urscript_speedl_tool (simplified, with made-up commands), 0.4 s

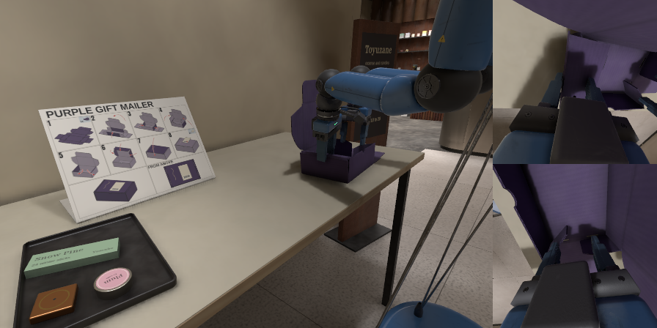R 384 249 1020, -2 100 2, -77 -3 64, 61. L 244 251 864, 6 97 22, 64 -21 74, 47. Base. Camera 335, -1 31 95, 100 3 0

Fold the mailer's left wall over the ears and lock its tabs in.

right: speedl(in_tool([0.001, 0.000, 0.002, 0.00, 0.00, 0.00]), a=5)
right: rq_move(88)
left: speedl(in_tool([-0.001, 0.006, 0.009, 0.00, 0.00, 0.00]), a=5)
left: rq_move(130)
set_base([0.000, 0.000, 0.000])
